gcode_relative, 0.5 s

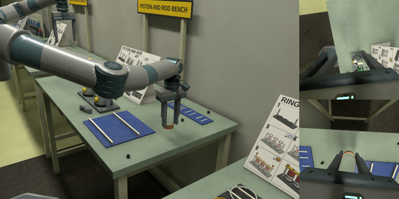R 682 -449 66, 1 0 -100, -100 9 -1, 50. L 501 378 329, 0 0 -100, 100 3 0, 100. Base. Camera 24 -1257 604, 52 77 -38, 83 -56 1

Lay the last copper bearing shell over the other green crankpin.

T1 G91 G1 X0.1 Y-0.3 Z7.3 A0.0 B0.0 C0.0 S40.0
